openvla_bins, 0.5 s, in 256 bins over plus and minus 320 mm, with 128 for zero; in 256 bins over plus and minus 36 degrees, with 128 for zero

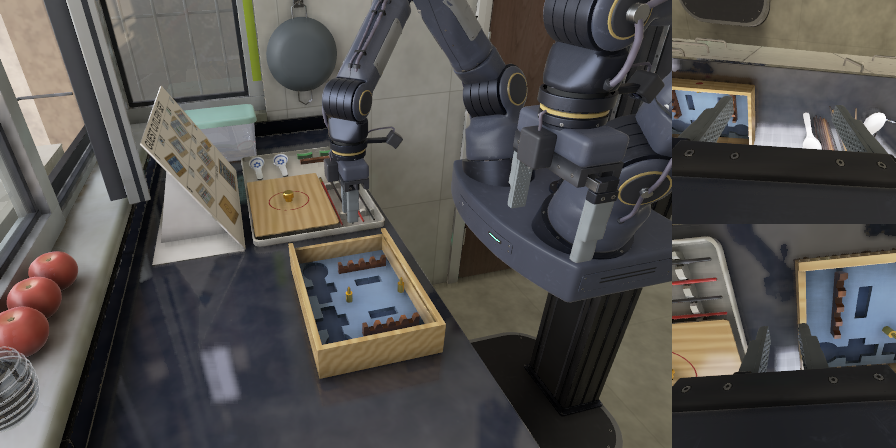R 28 -25 914, 4 85 52, 23 50 -84, 31. L 242 -3 526, 4 85 52, 23 50 -83, 110. Base. Camera 557, -4 -85 -52

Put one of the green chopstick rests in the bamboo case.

115 100 173 128 129 129 74 128 128 128 128 128 128 255 128 128 128
